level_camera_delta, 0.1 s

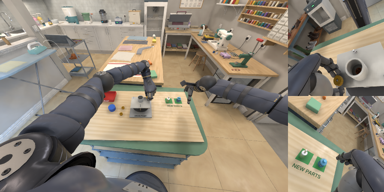R 301 479 467, 1 100 0, 14 0 99, 96, tips 15 -12 123, 21 106 124, 4 106 125, -13 107 122, -28 104 102. L 28 513 490, 0 100 0, -39 0 92, 29, tips 15 -25 125, 24 -68 125, 6 -68 125, -10 -41 66, -21 -39 60. Base. Head 22 46. Camera 647, 0 72 70, 100 0 0

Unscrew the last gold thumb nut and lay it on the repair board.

R501500500 L501500500500499500494t500494500i500504500m500504500r500500499l500500500 B500500500
